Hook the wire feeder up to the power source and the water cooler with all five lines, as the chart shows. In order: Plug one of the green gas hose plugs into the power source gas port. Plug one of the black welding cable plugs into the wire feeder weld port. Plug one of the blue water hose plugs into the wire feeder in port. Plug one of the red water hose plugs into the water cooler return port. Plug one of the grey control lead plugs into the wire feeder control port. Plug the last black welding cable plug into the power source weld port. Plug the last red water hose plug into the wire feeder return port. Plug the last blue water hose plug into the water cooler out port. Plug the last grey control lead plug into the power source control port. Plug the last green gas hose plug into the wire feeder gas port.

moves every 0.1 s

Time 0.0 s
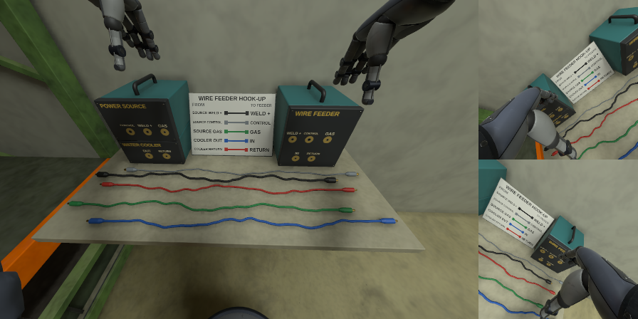C540 R557520331500600500509500600096t515488623i521606624m504606625r487607622l472604602e613523284 L454510343500600500491500400096t515512623i521394624m504394625r487393622l472396602e400519298 E505540

hold
R500498500 L500498500
R500493500e500493500 L500493500e500493500
R500486500e501486500 L500486500e499486500
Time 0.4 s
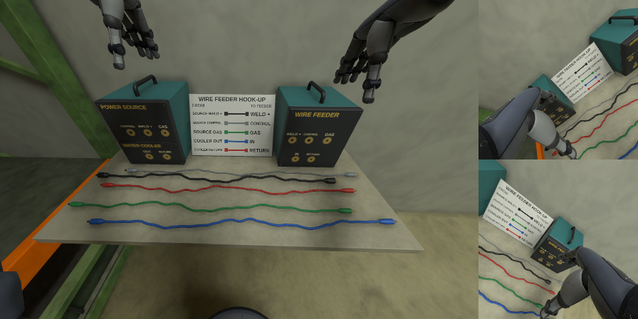C540 R557520331500600500509500600096t515488623i521606624m504606625r487607622l472604602e613524284 L454510343500600500491500400096t515512623i521394624m504394625r487393622l472396602e400520298 E505540

R500480499e500480500 L500480499e500480500
R500476499e499477500 L500475499e502477500
R500474499e498476500 L500474500e502476500
R500477500e499478500 L500478500e501478500
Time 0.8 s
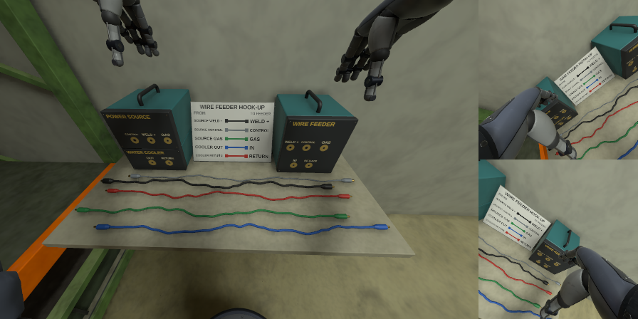C540 R557519331500600500509500600096t515488623i521606624m504606625r487607622l472604602e612524284 L454508343500600500491500400096t515512623i521394624m504394625r487393622l472396602e400519298 E505540

R500480500e500480500 L500481500e500481500
R500481500e500481500 L500481500e500481500
R500481500e500481500 L500480500e500481500
R500481500e500481500 L500481499e500481500
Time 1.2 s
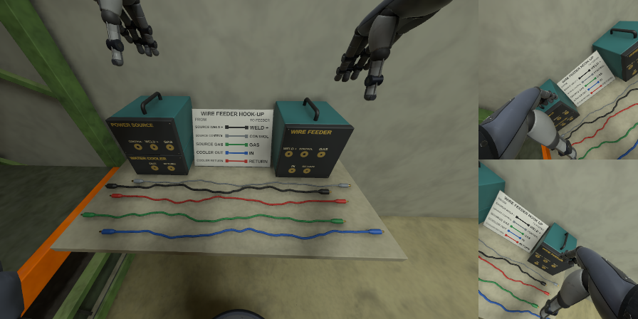C540 R557519331500600500509500600096t515488623i521606624m504606625r487607622l472604602e612523284 L454508343500600500491500400096t515512623i521394624m504394625r487393622l472396602e400519298 E505540

R500482500e500481500 L500482499e499481500
R500480500e500480500 L500481500e500480500
R500480500e500481500 L500480500e500480500
R500482500e500481500 L500481500e500481500
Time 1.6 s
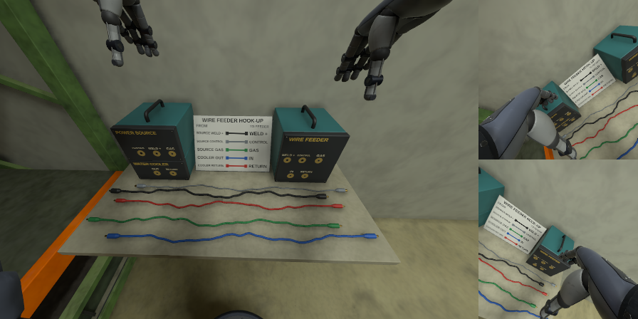C540 R557519331500600500509500600096t515488623i521606624m504606625r487607622l472604602e612523284 L454508343500600500491500400096t515512623i521394624m504394625r487393622l472396602e400519298 E505540

R500486500e502484500 L500485500e498484500
R500491499e503489500 L500491500e497489500
hold
hold
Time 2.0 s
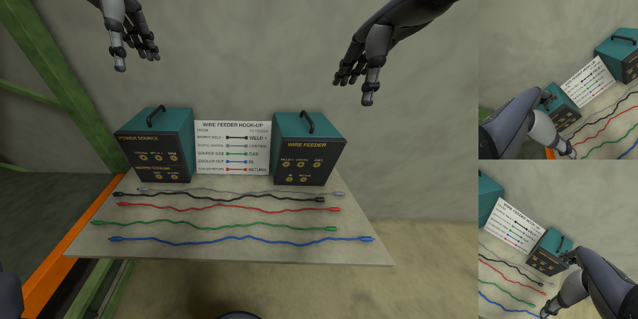C540 R557521331500600500509500600096t515488623i521606624m504606625r487607622l472604602e613524284 L454510343500600500491500400096t515512623i521394624m504394625r487393622l472396602e399519299 E505540

hold
hold
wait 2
Li498500500m500512501r500507501l500501500
L500500500i496500500m500543488r500533498l502518507
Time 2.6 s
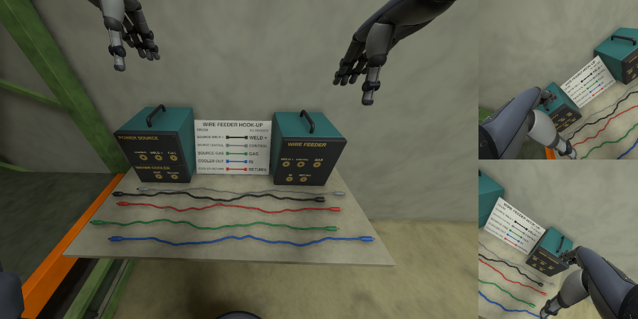C540 R557520331500600500509500600096t515488623i521606624m504606625r487607622l472604602e613524284 L454510343500600500491500400096t515512623i521394624m504394625r487393622l472396602e400519299 E505540

Li495500500m501558464r502561474l505549500
Lm502544455r502555453l507562474
Li498500500m502520466r504531452l505544455
Lm501505485r502507473l503515461
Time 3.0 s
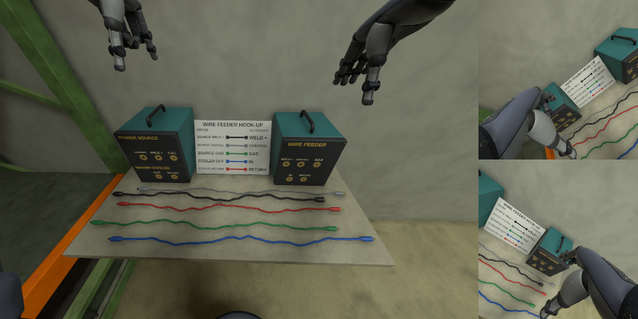C540 R557520331500600500509500600096t515488623i521606624m504606625r487607622l472604602e613524284 L454510343500600500491500400072t515512623i516396624m505454586r490458587l477456591e400519298 E505540

Lm501502493l501500480
Lm500500495r500500495
Rm500499500 Lr500499496l501500497
Ri498500500m500488501r500494501l500499500 Ll500500498
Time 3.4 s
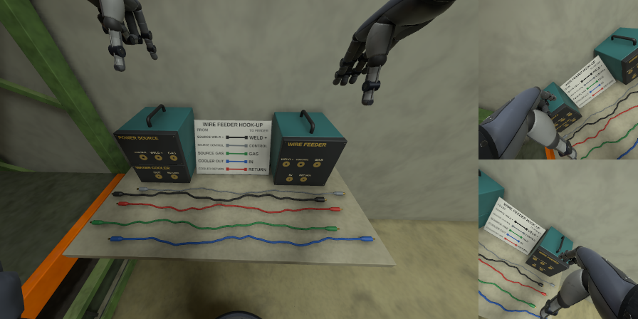C540 R557520331500600500509500600096t515488623i521606624m504606625r487607622l472604602e613524284 L454510343500600500491500400072t515512623i515395624m506456575r490460568l479461561e400519298 E505540

Ri496500500m500457488r500467498l502482507
Ri495500500m502442464r502438474l505451500
Rm502456455r502445453l507438474
Ri498500500m502480465r503470452l505456455
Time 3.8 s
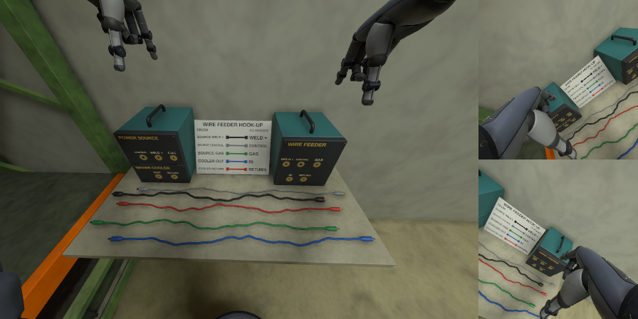C540 R557520331500600500509500600073t515488623i516605624m505548593r489546597l476554602e613524284 L454510343500600500491500400072t515512623i515395624m506456574r490460567l479461560e400519298 E505540

Rm501495485l503484459
Rm500498493l500499480
Rm500500496l500501494
Rt500507501i500493501r500500496l500501498 Lt500493502i500507502
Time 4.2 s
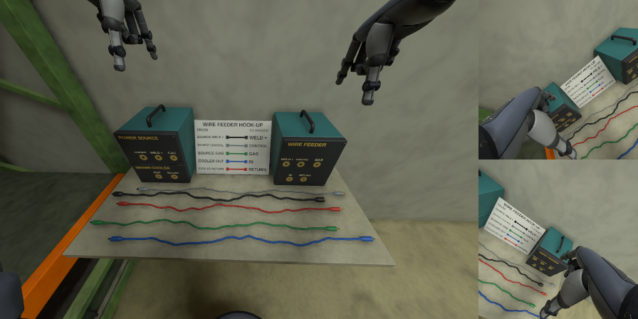C540 R557520331500600500509500600072t515488623i516605624m506543576r490540570l478538561e613524284 L454510343500600500491500400072t515512623i515395624m506456574r490460567l479461560e400519298 E505540

R500498500t500512501i500489501e501497497 L500499500t500488501i500511501
Rt500513501i500488501l501500499e501495496 L500498500t500489501i500511501e499496496
Rt500513500i500487500 Lt500489500i500512500
Rt500513500i500486500 Lt500490500i500512500
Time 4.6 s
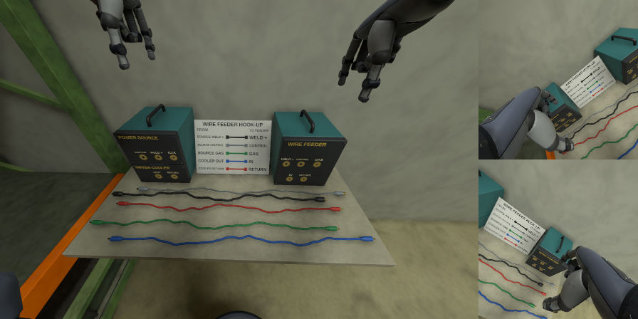C540 R557520331500600500509500600053t515500624i516593625m506544575r490540566l479539560e613522283 L454509343500600500491500400054t515501625i516406625m506456574r490460567l479461560e399518297 E505540

Rt500513500i500487500 Lt500488500i500512500
Rt500513500i500487500 Lt500489500i500512500
Rt500511500i500490500 Lt500490500i500512500
Rt500508500i500495500 Lt500490500i500505500 B500500501
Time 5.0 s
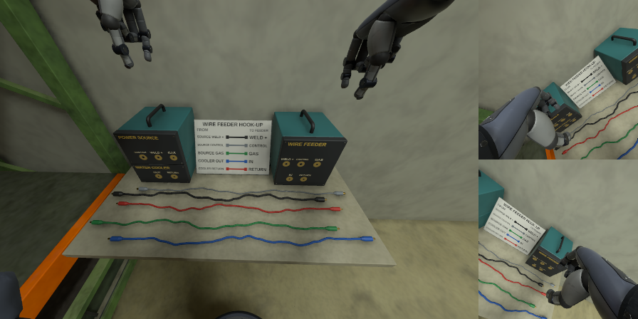C540 R557520331500600500509500600026t515518624i516574625m506544575r490540566l479539560e613522283 L454509343500600500491500400031t515486625i516424626m506456574r490460567l479461560e399518297 E505540

Rt500501500i500497500 Lt500492500i500505500 B500500506
Rt500502500i499498500 Lt500495499i500509499m500500499r500500499l500500499 B500500516
Rt500505499i500492499m500500499r500501499l500500499 Lt500499500i499502500m500501500l501500500 B500500527
Rt500502500i500499500l501500500 Lt500493499i500507499m500500499 B500500538
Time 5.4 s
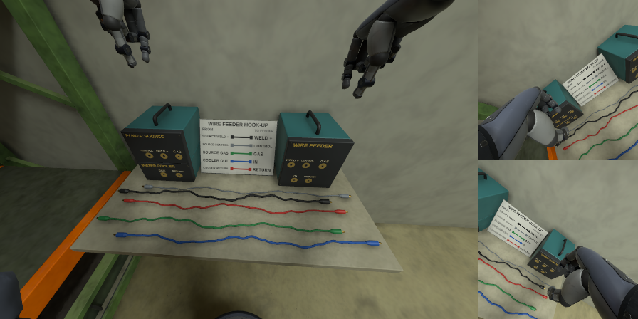C540 R557520331500600500509500600020t515522624i515570625m506543574r490540566l479539559e613522283 L454509343500600500491500400019t515478624i515432625m506457574r490460566l479461559e399518298 E505540

Rt500507499i500493499m500500499l500500499 L497500499t500499500i500497500m500500501l500500501 B500500547
R498499500t500499500i500503500m500500501l500500501 B500500555
R498499500t500498500m500500501r500500501 Lm500500501 B500500562
Lt500502500 B500500568
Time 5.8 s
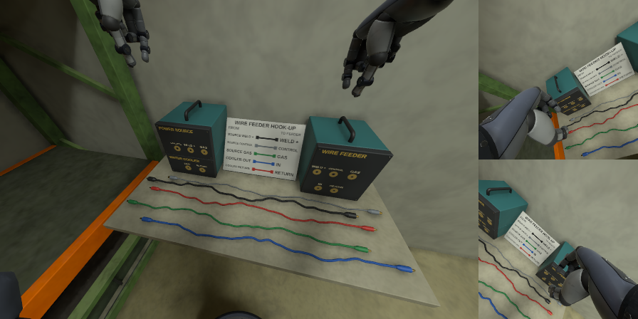C540 R557520331500600500509500600017t515524624i516570625m506543574r490541566l479539560e613522283 L453509343500600500491500400019t515477624i516429625m506457575r490460566l479461560e399518297 E505540

B500500572
R499500500 B500500575
L499500499 B500500577
B500500577
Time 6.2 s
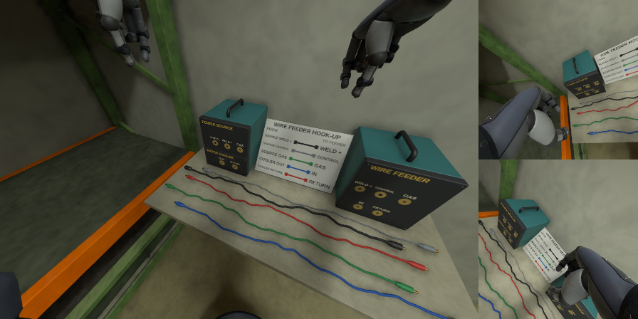C540 R557520331500600500509500600020t515523624i516571625m506543575r490540567l479539560e613522283 L453509343500600500491500400020t515478624i516429625m506457575r490460566l479461560e399518297 E505540

B500500576
B500500573
B500500569
B500500563
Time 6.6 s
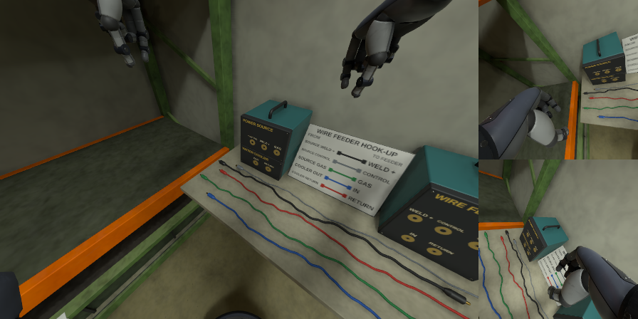C540 R557520331500600500509500600020t515523624i516571625m506543575r490540567l479539560e613522284 L453509343500600500491500400020t515478624i516429625m506457575r490460566l479461560e399518297 E505540

R501500499 B500500557
B500500549
B500500539
R502500499 L502499500 B500500529
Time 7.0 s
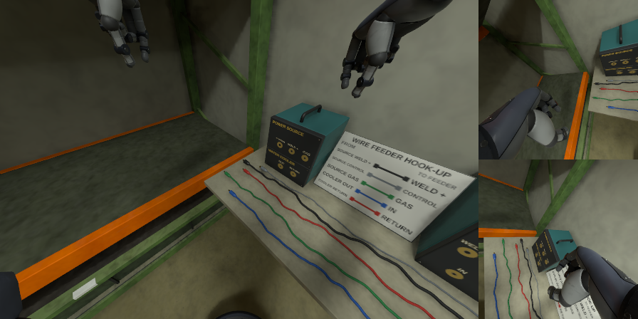C540 R557520331500600500509500600020t515523624i516571625m506543575r490540567l479539560e613522283 L453509343500600500491500400020t515478624i516429625m506457575r490460566l479461560e399518297 E505540

B500500519
B500500509
R502500500 L502500500 B507500501
B521500499
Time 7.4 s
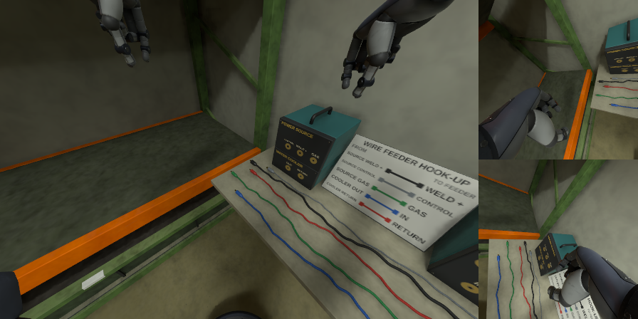C540 R557519331500600500509499600020t515522624i516571625m506543575r490540567l479539560e613522284 L454509343500600500491500400020t515478624i516429625m506457575r490460566l479461560e399518298 E505540

B535500499
B542500500
B540500500
B529500500
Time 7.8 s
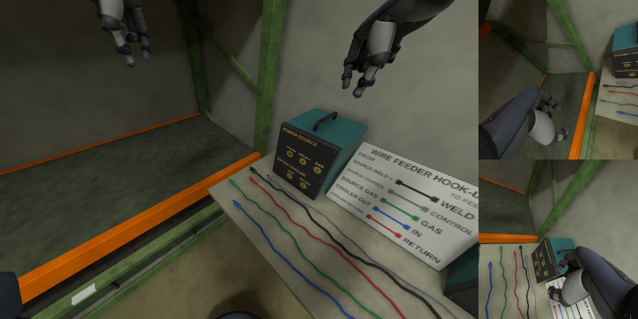C540 R557520331500600500509500600020t515522624i516571625m506543575r490540567l479539560e613522282 L454510343500600499491499400020t515478624i516429625m506457575r490460566l479461560e399518296 E505540

hold
B502500494
R499495483 B499500483
B499500471
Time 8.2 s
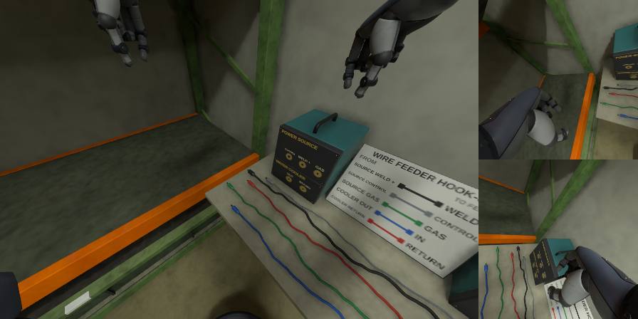C540 R557519329501600500509500600020t515522624i516571625m506543575r490540567l479539560e614522282 L454509341500600500491500400020t515478624i516429625m506457575r490460566l479461560e399518296 E505540

L503500502 B499500461
R503505511 B500500451
L503505512 B501500442
R502501501 B501500435
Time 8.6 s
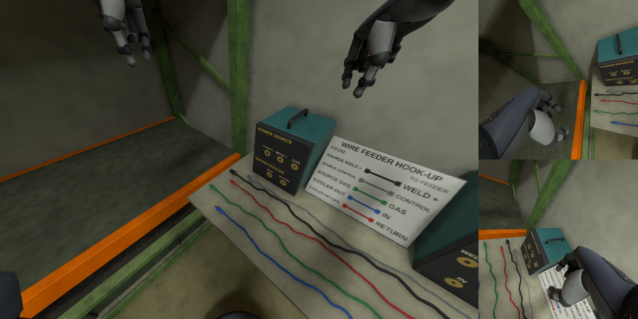C540 R557520331500600500509500600020t515522624i516571625m506543575r490540567l479539560e613522282 L454510343500600499491499400020t515478624i516429625m506457575r490460566l479461560e400518296 E505540

B500500430
R502497492 B499500427
B499500424
B500500424
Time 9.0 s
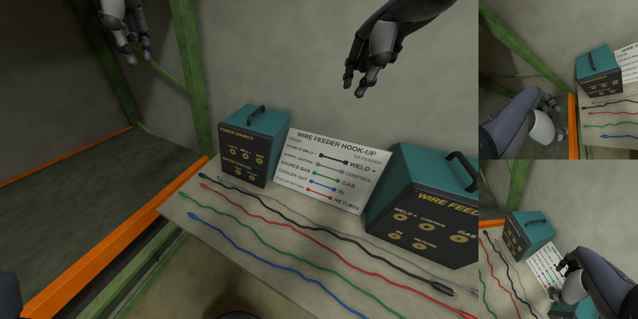C540 R558520331500600500509499600020t515522624i516571625m506543575r490540567l479539560e615522280 L454509343500600500491500400020t515478624i516429625m506457575r490460566l479461560e402518302 E505540

B501500425
B500500428
L501499498 B500500433
B500500441
